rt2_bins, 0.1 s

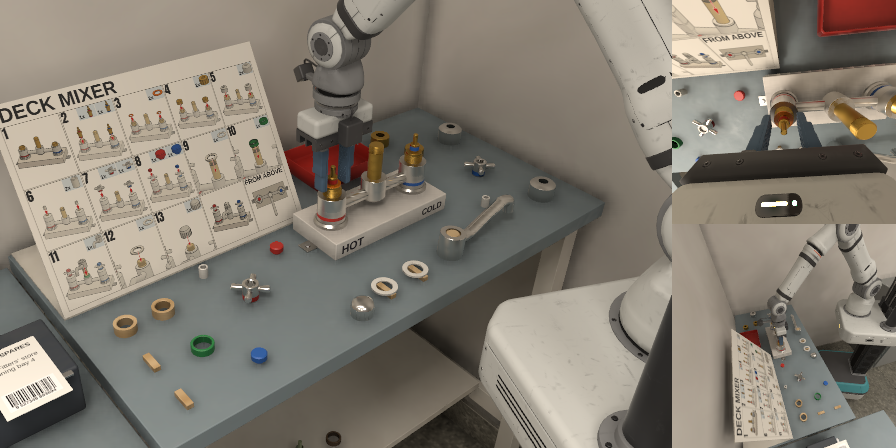R 515 289 112, 0 0 -100, 39 -92 0, 36. Camera -453 610 725, 78 -27 -57, -29 -95 4

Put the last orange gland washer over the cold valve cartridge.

0 128 128 139 128 128 128 132
